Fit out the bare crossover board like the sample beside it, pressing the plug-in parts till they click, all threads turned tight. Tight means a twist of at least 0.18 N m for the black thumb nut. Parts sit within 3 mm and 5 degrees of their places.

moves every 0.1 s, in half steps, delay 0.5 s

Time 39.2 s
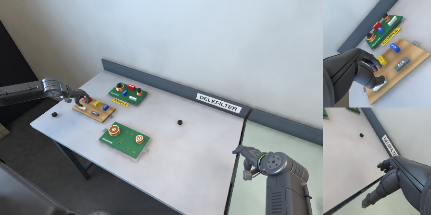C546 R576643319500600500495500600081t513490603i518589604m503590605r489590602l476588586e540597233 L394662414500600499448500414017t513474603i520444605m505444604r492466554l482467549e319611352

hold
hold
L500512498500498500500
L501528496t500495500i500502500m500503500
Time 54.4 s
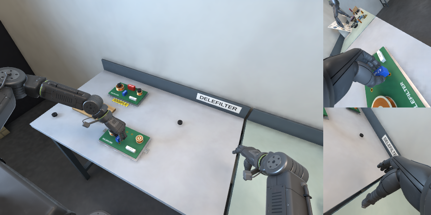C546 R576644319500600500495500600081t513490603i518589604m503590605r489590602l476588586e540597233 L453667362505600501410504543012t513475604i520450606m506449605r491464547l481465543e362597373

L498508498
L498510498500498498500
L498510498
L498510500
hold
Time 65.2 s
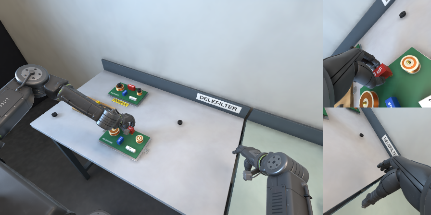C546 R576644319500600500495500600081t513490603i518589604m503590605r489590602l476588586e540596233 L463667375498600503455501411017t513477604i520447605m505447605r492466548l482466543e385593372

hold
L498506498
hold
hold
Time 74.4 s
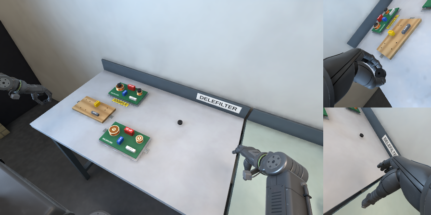C546 R575643319500600500495500600081t513490603i518589604m503590605r489590602l476588586e540596233 L351652407500600500433500426021t513479604i520445605m506444605r492465549l482467544e300606325

B541511500
B549513500
B551514500
B547512500
B537510500
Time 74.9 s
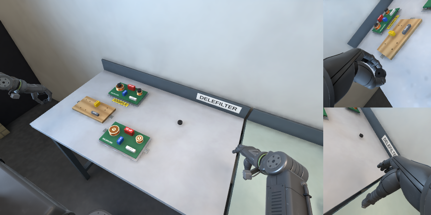C546 R576643320500600501495499600081t513490603i518589604m503590605r489590602l476588586e541596235 L351652408500600500433500426021t513479604i520445605m506444605r491464548l482466543e301606327

B524506500
hold
hold
hold
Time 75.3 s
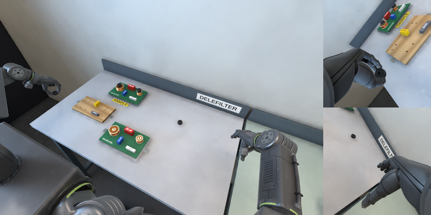C546 R580644340500600500495500600081t513490603i518589604m503590605r489590602l476588586e545596254 L355653428500600500433500426021t513479604i520445605m506444605r491464547l482466543e305606346

hold
hold
hold
hold
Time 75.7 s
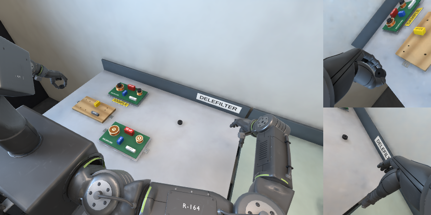C546 R583644351500600500495500600081t513490603i518589604m503590605r489590602l476588586e547597264 L358653440500600500433500426021t513479604i520445605m506444605r491464547l482466543e307606356

hold
R499498496
hold
Ri501500500r500489501l500497502 L500500500
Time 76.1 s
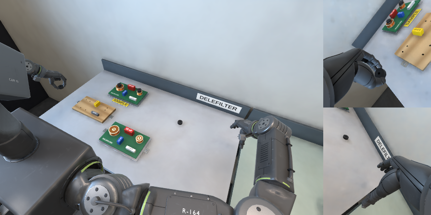C546 R582643350500600500495500600081t513490603i518589604m503590605r489590602l476588586e547596264 L358652438500600500433500426021t513479604i520445605m506444605r491464547l482466543e307606356

Rm501500500r500467495l501480506
Ri502500500m502500500r501448474l505453495 Lt502488497l500499500
Rr502455458l506448471
Rr502476459l504466461
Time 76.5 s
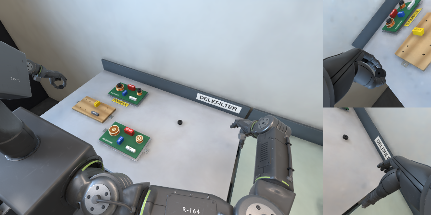C546 R582643350500600500495500600081t513490603i518589604m503590605r489590602l476588586e547596264 L358652438500600500433500426021t513479604i520445605m506444605r491464547l482466543e307606356

Rr500495476l501490468
Rr500500492l500500486
Rt500501500i500497501m500499500r500500497l501501495
R488502506500498500500t500506501i500491501m500493500
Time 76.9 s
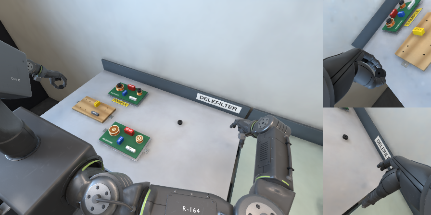C546 R583644351500600500495500600081t513490603i519589604m504590605r490557597l478566592e547596264 L358652439500600500433500426021t513479604i520445605m506444605r491464547l482465543e307606356

R475506519500496500500t500511501i500486501m500488500
R452514540500494500500t500515501i500488500m500488500
R429522560500490500500t500513500i500490500m500488500
R403530583500486500500t500512500i500490500m500488500
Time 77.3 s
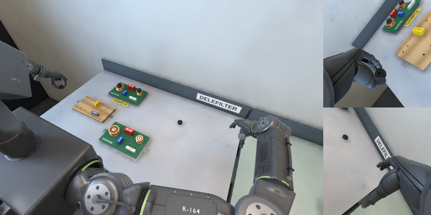C546 R583644350500600500495500600081t513489603i520589604m505590605r491534557l482533552e547596264 L358652439500600500433500426021t513479604i520445605m506444605r491464547l481465543e307606356

R381538598500484500500t500506500i500495500m500490500e506484565
R366544611500482500500t500506500i500496500m500495500e505482587
R359548618502480500500t500506500i500498500e501482603
R356552619502480500500t500499500i500499500m500499500e496488618
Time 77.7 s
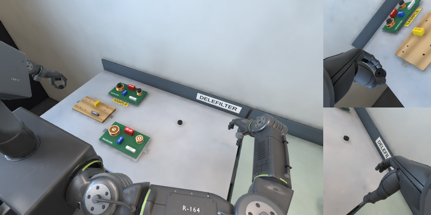C546 R580644353500600500494500600065t513500605i520576606m505579605r491533556l482533550e547596265 L358652439500600500433500426021t513479604i520445605m506444605r491464547l481465543e307606356

R357554617502480500500t500504500i500497500m500497500e488490624
R367554609502482500500t500499500i500499500m500499500
R382550596502484500500
R409544576502488500500i500501500
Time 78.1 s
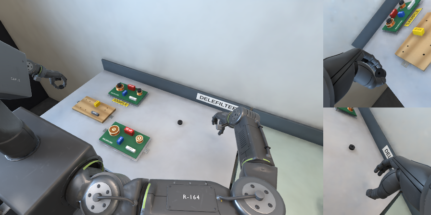C546 R564650367500600500486500599045t513510605i520568605m505567605r491533556l482533550e548594274 L358652439500600500433500426021t513479604i520445605m506444605r491464547l481465543e307606356

R434538555502490500500
R460528532
hold
R491508504
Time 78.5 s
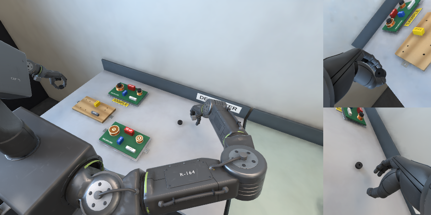C546 R543658385500600500476500597039t513514605i520565606m505565605r491533556l482533550e547592292 L358652439500600500433500426021t513479604i520445605m506444605r491464547l481465543e307606356

hold
hold
hold
Lt500489497
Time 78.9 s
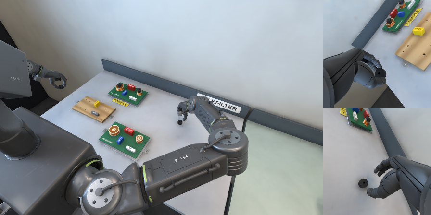C546 R530664396500600500470500595041t513512605i520566606m505566605r491533556l482533550e544594305 L357652439500600500433500426021t513479604i520445605m506444605r491464547l481465543e307606356

hold
R501498496
R503500495
R505500495
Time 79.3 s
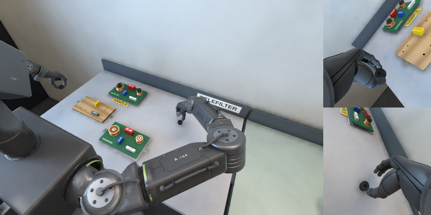C546 R529665397500600500470500595041t513512605i520566606m505566605r491533556l482533550e544595306 L358652439500600500433500426021t513479604i520445605m506444605r491464547l481465543e307606356

hold
hold
hold
hold
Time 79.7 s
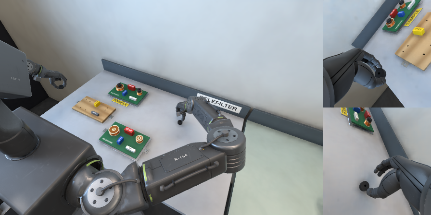C546 R529666397500600500470500595041t513512605i520566606m505566605r491533556l482533550e544595306 L358652439500600500433500426021t513479604i520445605m506444605r491464547l481465543e307606356

R499512496
R499526496t500503500i500497500m500497500
R499546496t500505500i500495500m500495500
R498558498t500505500i500495500m500495500e494522517
R498560498t500505500i500494500m500495500 Le502502502
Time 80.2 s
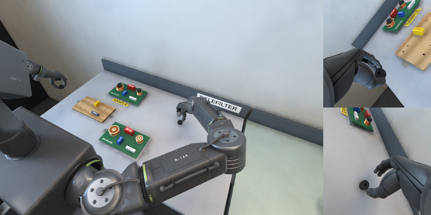C546 R530666397500600500470500595041t513512605i520566606m505566605r491533556l482533550e544595306 L358652439500600500433500426021t513479604i520445605m506444605r491464547l481465543e307606356

R498550498500500500500t500504500i500494500m500495500
R501532496t500504500i500494500m500495500
Rt500504500i500494500m500495500
Rt500504500i500494500m500495500
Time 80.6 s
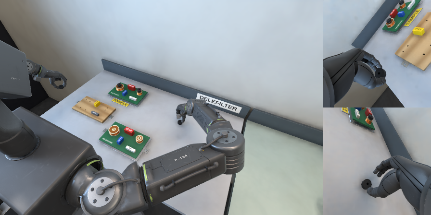C546 R530669396500600500470500595037t513514605i520564606m505564605r491533556l482533550e544597306 L358652439500600500433500426021t513479604i520445605m506444605r491464547l481465543e307606356

Rt500502500i500498500m500499500
Rt500506499i500497499m500498499r500500499l500500499
R500498498t501512497i499496498m500496498r500500498l500500498
R500482498t501514496i499495498m500495498r500500497
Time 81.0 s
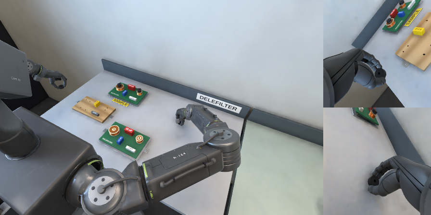C546 R529678396500600500470500595025t513519605i520556606m505557605r491533556l482533550e543599309 L358652439500600500433500426021t513479604i520445605m506444605r491464547l481465543e307607356

R500464498l501500498
R500450498500500500500t501513497i499492498m500493498r500500498l501500498
R500448498r500500498
R498460498r500500498l500500498
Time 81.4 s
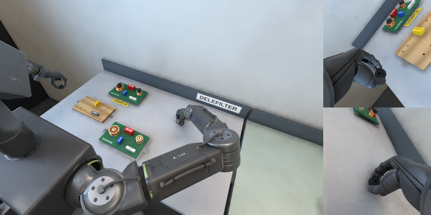C546 R529678396500600500470500595023t513520605i520554606m505556605r491533555l482533550e543600309 L357652439500600500433500426021t513479604i520445605m506444605r491464547l481465543e307607356

hold
R500490498r500500498l500500498
hold
hold
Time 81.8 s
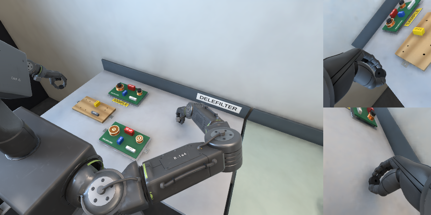C546 R530673396500600500470500595021t513521604i520554605m505556605r492533552l483533547e544598308 L358652439500600500433500426021t513479604i520445605m506444605r491464547l481465543e307607356

Ri499494499r500501498l500501498
R499498496500498500500 L503498497
R494490492500488500500 L513498487500506500500t502489498i499506498m499505499
R484482488500474500500 L528498476500514500500
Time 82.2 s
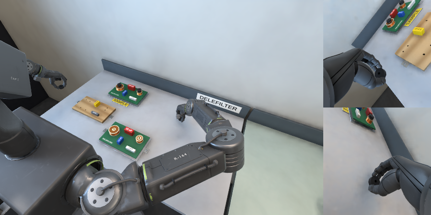C546 R529669396500600500470500595021t513521605i520554605m505555605r492533550l482533545e544596307 L358652439500600500433500426021t513479604i520445605m506444605r491464547l481465543e307607356

R471476481500452500500 L552498459500526500500
R459474472500430500500t502513497i499493498r500501499l500501500 L574498443500536500500
R447474463500406500500 L599500426500548500500
R436474457502388502500e496530518 L620502412498558500500
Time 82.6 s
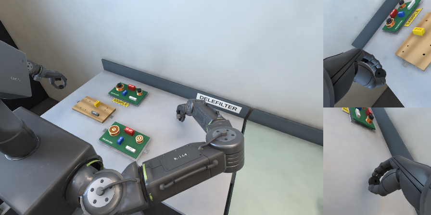C546 R529669396500600500469500595021t513521605i520554606m505555606r492534548l482534543e544596307 L358652439500600500433500426021t513479604i520445605m506444605r491464547l481465543e307607356

R427474453502374502500e488522534 L635502401498566500500
R421476451502368502500r499501500e483512549 L643504395498570500500
R419478451502364502500e476508560 L645504391498572498500
R419480449500364502500e468498571 L646506389498574498500
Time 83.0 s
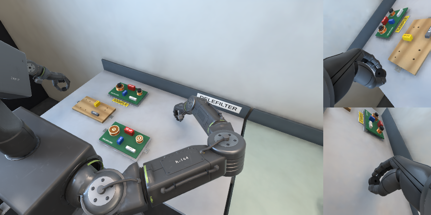C546 R525666394501600499446501584021t513521605i520554606m505555606r492534548l482535543e545598305 L365652433499600500424500435021t514479604i520445605m505445605r491464547l481465543e307606356

R419482449500362502500e458470579 L646508387497574497500t500489497
R419484449498362502500e440426593 L646508387498574500500
R419486449498362502500e418386600 L646512387498574500500
R421488449498364502500e390362604 L646514389498572500500
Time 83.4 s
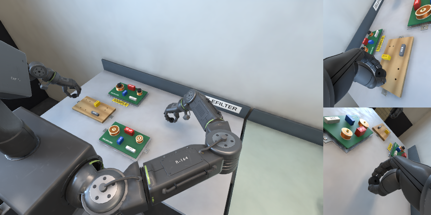C546 R514663387501600501406501535021t513521605i520554606m505555605r491535547l482535543e543602308 L386653419499600500407499464021t514479604i520445605m505445605r491464547l481465543e309605361

R426490448498366500500e371362598 L644518391498570500500
R428494447498366500500e362378586 L639522394497568497500
R430498447498368500500e367408571 L624526405498560498500
R432502448498370500500e383436556 L606530419498552498500
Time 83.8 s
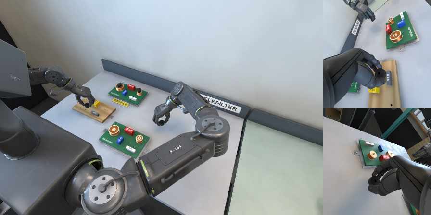C546 R503660381500600502404501473021t513521605i520554606m505555605r491536547l482535543e538599319 L405654404499600499400499497021t513479604i520445605m505444605r491464547l481465543e316602373

R437508453498382500500e409464541 L579532440498538498500
R444514459498398500500 L555532457498526498500
R456522470498422500500 L530522474
R468526478498446500500e477518521
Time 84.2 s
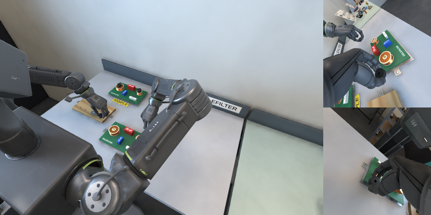C546 R489659372499600501454501411021t513521605i520554606m505555605r491536547l482535543e521578334 L430657386498600499408499538021t513479604i520446605m505444605r491464547l481465543e335599391

R483520486500468500500e493522515
R492512492e501514506 L503502497
hold
hold
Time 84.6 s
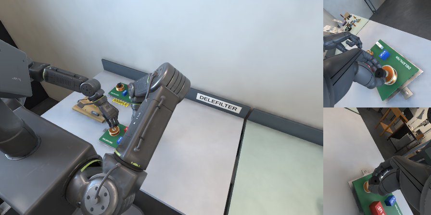C546 R480661366499600500514500401021t513521605i520554606m505555605r491536547l482535543e506570341 L442662377498600498417500556021t513479604i520446605m505444605r491464547l481465543e352600400

hold
L500498498
L500498498502500500500
R500502498500500498500 L501500496504500499500
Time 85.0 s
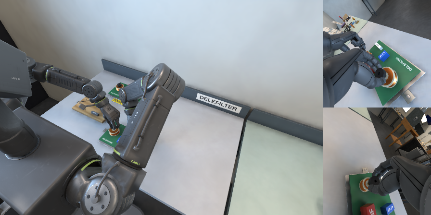C546 R476664364499600499532499405021t513521605i520554606m505555605r491536547l482535543e503572343 L443663377499600498418500558021t513479604i520446605m505444605r491464547l481465543e355601401

R500504498501500496500 L499502496507500495500
R500508498501500494500 L499506496507500495500
R500510498 L499508496
R500510498 L499510496
R500510498 L501510496
R501508496 L501508496
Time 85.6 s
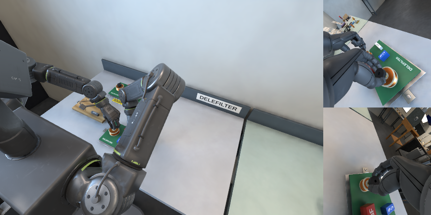C546 R476664364499600499532500405021t513521605i520554606m505555605r491536547l482535543e503572344 L443664377499600499418500558021t513479604i520446605m505444605r491464547l481465543e355601401

R501506496 L500506498
Rt500513497 L500504498
hold
hold
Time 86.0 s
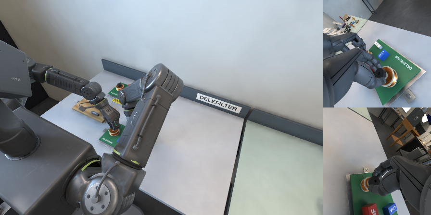C546 R476665364501600500532499405021t513521605i520554606m505555605r491536547l482535543e502573344 L443665376501600502418500558021t513479604i520446605m505444605r491464547l481465543e354601401

hold
R500502498502550502500t499514496i499493497e543528489 L500502500499550504500t500487497i499507498m500507497
R500504498502600502500t500515496i499492497m500493497e586550472 L502504500499600506500t501480494i499511497m500510495
R501504496502642502500t500516496 L504502499497642505500m500511495
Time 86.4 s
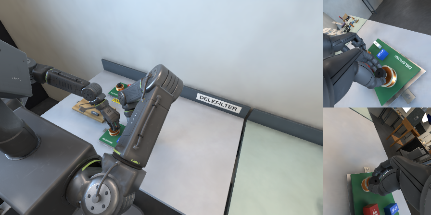C546 R476666364502600500532499405021t514521605i520554606m505555606r491536547l482535543e502574345 L443666376501600502418500558021t513479604i520445605m505444605r491464547l481465543e354602401

R500504498502660502500t501520494i498491497m499491496e626558432 L505502497495662503500i498512496e629512519
R498502498500666502500t502522493i498490497m499489496e635568411 L503500495494668501500t500481494e649470511
R498502498500668502500t503523493i498489497e640582388 L501500494496670501500e668426501
R498502498500670502500t502523492e627578375 L501500494498670502500t500480494e682392482
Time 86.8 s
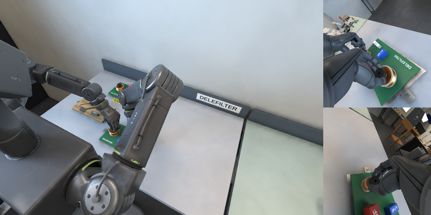C546 R476666364502600500532499405021t514521605i520554606m505555605r491536547l482535543e503574345 L443666376501600502419500558021t513479604i520445605m505444605r491464547l481465543e355602401

R498502498500670502500i498489496 L501500496498670502500e682374457
R498502498502672502500t502522493e575512384 L499498496498670502500t499478493m500508497e675370433
R498500500502656502500t501516495i498492497m499492497e551488403 L498498498499656504500t498483495i499508498m500505498e651388423
R498500500501580504500t501505499i499497499m500497499 L498500498499578504500t499494499i500503500m500502500e590428446
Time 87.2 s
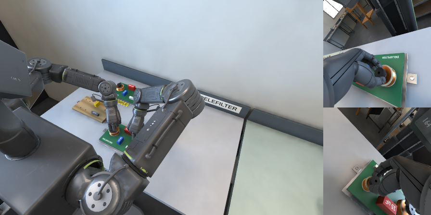C546 R476667364501600501454501411020t513521604i520553605m505555605r491536547l482535543e521583336 L443667376499600502485498599020t513478604i520446605m505445604r491464547l481465543e372604405

R500500500501490504500t500499500i500500501m501500500 L500500498499490504500t499501500i500499500m500499500
R500502500499416504500t501498500i500501500m501500500 L500500500500416502500t499501500m500499500e459510519
R500502500500378502500t501497500i500501500m500501500e470548567 L500500500500380500500t498502500i499499500m500498500
R500500498500364502500t500497500i500501499m500501499 L500500502500366500500t499502500i499499500m500497500e391548547
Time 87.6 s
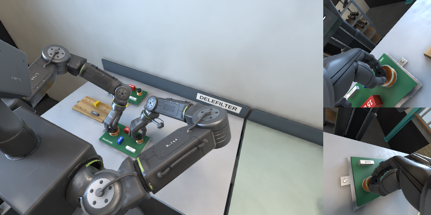C546 R476667363502600500402502480020t513522604i521553605m505555605r491536547l482535543e538590318 L443667376501600501568499573020t515479605i520446605m505447604r491464547l481465543e398586401

R498498498500360502500t500494500i500506499m500505499r500500501l500500501e438508595 L500498500500362500500t500505500i500495500m500495500r500501501l500501501e364568549
R498496498500360502500t500496500i500508499m500505499r500499504l500500502e417470602 L500498500500360500500t499503500i500494500m500495501r500501504l500500502e349580544
R498496500500360500500t500498500i499506500r500499503l501498504e401440605 L498498502500358498500m500495501r500501503l500501503e348570527
R500496502500358500500m500501500r500499505l500499503e385422599 L497498503500358498500t499500500r501502503l501502505
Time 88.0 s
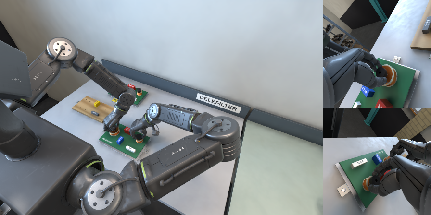C546 R476667363501600500400501501023t513521604i521556606m506558605r491536547l482535543e541593313 L443667376500600500581500558023t515481605i521444605m505445604r491464547l481465543e407578396

R500496502500360498500t500503500i499498500m500498500r500499505l501498505e374412588 L498498502500360498500t499497500i500501500m500501500r501501505l501502505
R502496500498360498500t500505500i500499500m500499500e364408574 L498498502500360498500t500492499i500504499m500504499e394494488
R504496501498366498500t500511498i500495499m499496499r500500501l501499501e374418558 L498498500500366498500t500497500i500502500m500502500e405492483
R504498499498400498500t500501500i500500501m500500501r500500501l500500501 L500496498499402496500i500501500
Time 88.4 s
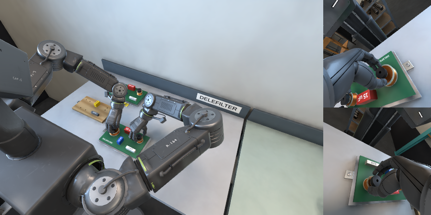C546 R477667363500600501424500435033t513516604i521561605m506562605r491535548l481535544e533596326 L444667376499600501523499597031t514484605i520440605m505441605r491465549l481465544e389586403

Rt500507499i500496500m500496500r500500499l500500499 L501494494497442495500
Rt501514496i499494499m500494499r500500498l500500498
Rt499498501i500499500m500499501r500500501l500500501
Rt499495501m500502501
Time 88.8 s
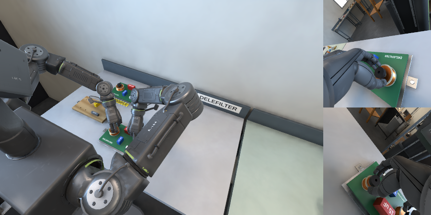C546 R476667364499600501489501401032t513518604i520562605m506562605r491534554l482533549e516583340 L443667377498600501451498587030t513482605i520439605m505440605r492466554l482467549e369589403

Ri501503501l501500502
hold
Rt500499500 L500500498
R502498490t500502500i500499500m500498500 L506500493502500500500t500497500i500501500m500501500e503506503
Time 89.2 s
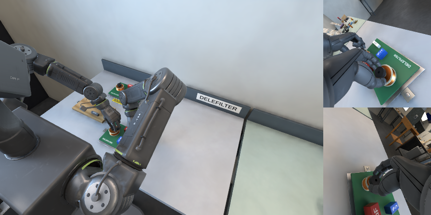C546 R476667364500600500531500405024t513522604i520558605m505559605r491534554l482533549e505576344 L443667377500600500419500559028t513481605i520440605m505440605r492466555l482467550e361588402

R503496476 L516500485t500492498i499503499m500504499r499500499l500500499e515512505
R516496475502500500500 L525498489t500497500i500501500m500501500r499500500l500500501e521516507
R534496487e518490486 L535498508t500499500i500501500
R539498511t500506499e510498494 L524498528t500496500r500500501l500500501
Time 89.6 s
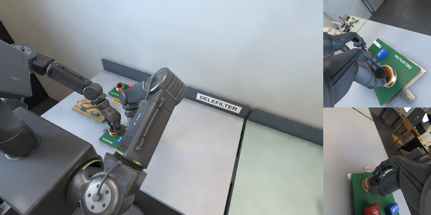C546 R477667364500600500532500405030t512518605i520560606m505560606r491534556l482533550e504576344 L443666377500600500418500558028t513481605i520440605m505440605r492466555l482467550e361588402

R524498538t501510499e479500512 L497498540t499493499
R494500544t502510499e456502523 L469498530t499492499
R463500529t501503500e454504524 L451500501t500498499
R442498503t500499500e467508519 L449500472
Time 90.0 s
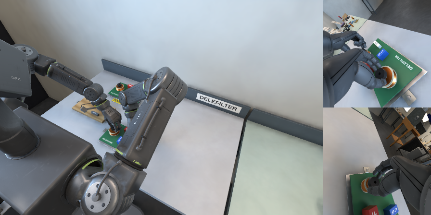C546 R477667363500600500532500405030t513516605i520559606m505559606r491534556l482533550e505575344 L444667376499600500418499558028t512482605i520441605m505442605r492466555l482467549e362589402

R434498485e476510515 L452500448t500502500
R442500466m498492498 L470500440i501509499e479508495
R466500451i499496499m498490497 L499502440i500510499e517510506
R498500452i498493499 L527502463m501508498
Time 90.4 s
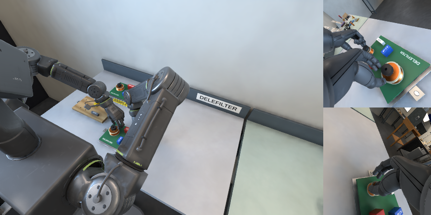C546 R481667365499600500532501405026t512520605i520559606m505558606r491534556l482533550e504575344 L446667380499600500418499558026t512480605i520441605m505442605r491466555l482467550e361592402

R534500469500500500500i499496499m500499500 L546500496i499500500m500504499
R559500491i500499500m501501501 L552500524i500498500m500501500
R568500507 L550498544
R555498527t505502500i500501500e518508494 L527498551m500499500
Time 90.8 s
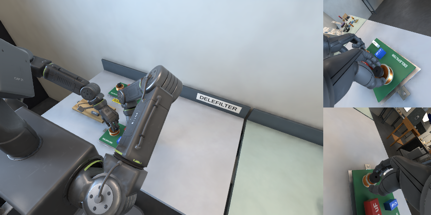C546 R474667365500600500532500405030t513520605i522565606m506562606r491534556l482533550e500575346 L440666376500600501418499558030t512480604i520439605m505435606r491466556l482467550e355591400

R532500548t511508500e490510510 L498500555t494493499
R502500548t511512499e465506521 L472500535t494490499
R465500527t504506499e460508524 L453498500t498496499
R442498501t499501500e469510518 L447498470t499499500
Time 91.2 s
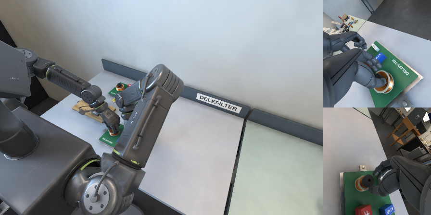C546 R475667360500600501532501405027t508518604i520558605m505558605r491534556l482533550e503573344 L443667373499600500418499558027t516482605i520442605m505442605r491466556l482467550e360593402

R434498483e478510514 L450498448t501501500i500502500
R444498467 L470500440i501509499
R466500451t499499500m498491498 L501502441i500510499
R496500452i499493499m499495498 L529502463i500503500m501508499
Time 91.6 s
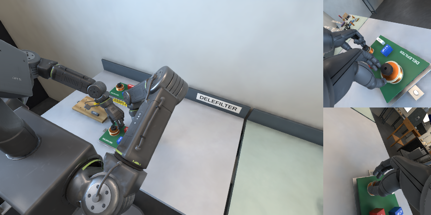C546 R481667365500600500532500405028t513518605i520559605m506558605r491534556l482533550e504574344 L446667380499600500418499558027t513481604i520441605m505442605r491466556l482467550e360595402

R533500471i499496500m499499500 L546500494e558494515
R557500492i500499500m500501500 L552500524i500498500m500501500
R568500509e530500484 L548498544
R555500527e516504493 L527498553t496498500i500499500
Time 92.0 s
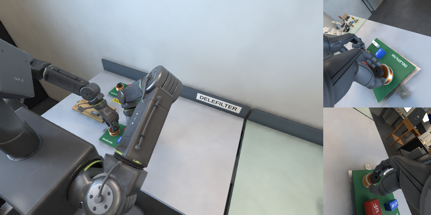C546 R475667366500600500532500405031t513521604i521564606m507564607r491534556l482533550e500575346 L440667377500600501418499558030t512479604i520437606m505435606r491466556l482467550e354594400

R532500548t510508500e488508509 L497500557t491494499m500499500
R502500548t510512500e465508521 L472500535t493491499
R465500527t504505500e460508522 L455498500
R442498501t500501500e469510518 L448498468t500499500
